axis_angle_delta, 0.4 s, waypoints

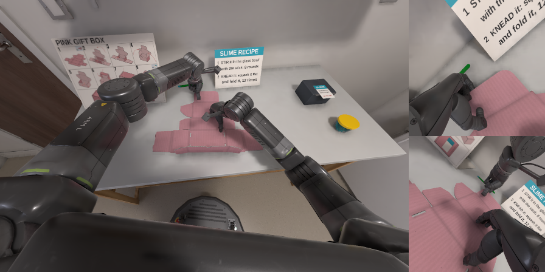R 502 -5 816, 1 1 -100, 90 44 2, 87, tips 15 -4 124, 20 94 126, 3 102 125, -13 98 122, -27 97 106. L 677 99 804, -22 -3 -98, -97 -11 22, 26, tips 17 -18 106, 16 -76 107, 6 -44 74, -10 -40 66, -21 -39 60. Base. Head 6 54. Camera 101 6 1326, 53 6 -85, 10 -99 -1

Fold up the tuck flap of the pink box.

right position: -0.1 -0.1 -1.2; rotation: -0.68 0.73 0.07 0.4; gripper: 7.0; thumb: 0.1 1.9 0.2; index: 0.0 -0.4 0.1; middle: 0.1 -0.6 0.1; ring: 0.0 0.0 0.0; little: 0.0 0.1 -0.1
left position: -1.8 0.3 1.5; rotation: -0.22 -0.98 0.01 5.7; gripper: 2.6; thumb: -0.1 0.0 0.0; index: 0.0 0.0 -0.1; middle: 0.0 0.0 0.0; little: 0.0 0.0 0.0
